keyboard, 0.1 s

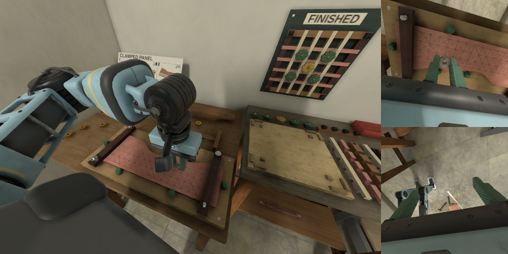R 464 273 -66, 0 100 0, 88 0 -47, 110. L -34 317 201, -1 100 0, -94 -1 35, 21. Base. Head 29 41. Camera 1228, 0 66 75, 100 0 0

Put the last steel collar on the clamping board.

L> d11 f1 s19 x21
